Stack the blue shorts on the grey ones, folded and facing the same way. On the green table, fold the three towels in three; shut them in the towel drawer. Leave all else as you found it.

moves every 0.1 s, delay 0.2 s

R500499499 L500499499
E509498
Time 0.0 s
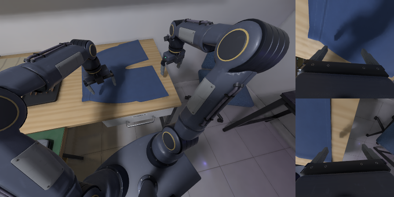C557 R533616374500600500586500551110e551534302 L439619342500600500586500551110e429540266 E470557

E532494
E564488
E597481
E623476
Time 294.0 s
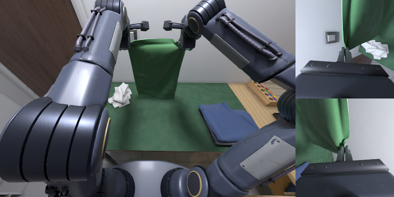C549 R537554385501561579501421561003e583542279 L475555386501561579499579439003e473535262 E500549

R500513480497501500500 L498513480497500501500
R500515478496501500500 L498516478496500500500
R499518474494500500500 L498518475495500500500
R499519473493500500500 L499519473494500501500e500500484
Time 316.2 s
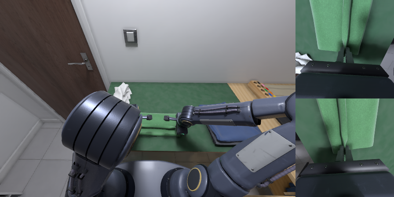C549 R544659326500598521507479598005e588546281 L479658330500598521494521402006e483540269 E500549

R499500497496500500527 L499499497497500500523
R499500496497500500500 L499499497497500500500e503502501
R499499495497500500500 L499499496497500500500e503502501
R499499490496500500500 L499500490495500500500e502500500
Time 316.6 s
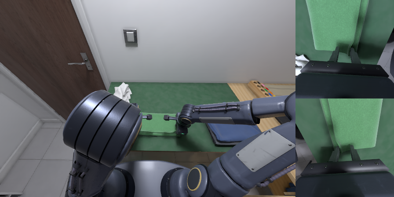C549 R544659325500599516507484598034e589546281 L479658328500599516494516401035e483540269 E500549

R499500486494500500500 L499500485494500500500e500499498
R498500483494500500500 L498500482494500500500e499499497
R498499482494500500500 L498499482494500500500e498499496
R498499482494500500500 L498499483494500500500e498499497
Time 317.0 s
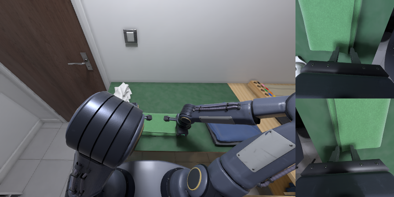C549 R544659320500600509507491599034e589546281 L479659324500600508494508401035e484540269 E500549

R498499483494500500500 L498499484494500500500e498499497
R499495487496500500500 L499495487e497497494
R499490491 L499490491e496496489
R499488493 L499488492e495495487
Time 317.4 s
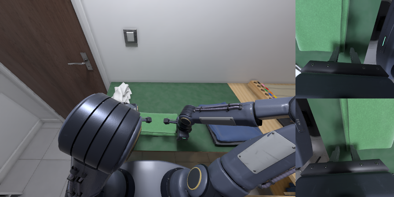C549 R543658313500600501507499600034e589546280 L478658317500600500494500400035e483539267 E500549

R499488494500500500509 L499488494500500500508e495496488
R499486498 L499486498e495497489
R499484501500500500518 L500485501500500500517e495498490
R499484502 L500485502e495498491
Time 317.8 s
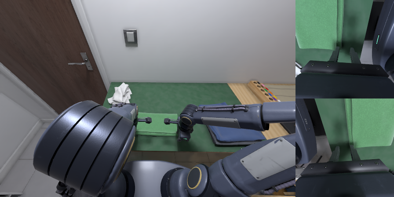C549 R543654311500600500507500600034e588543274 L478653315500600500494500400035e481538262 E500549

R500484502500500500524 L500484502500500500511e495498491
R500484502 L499484503e495498492
R500485502 L499485502e496498493
R499490501 L499491501
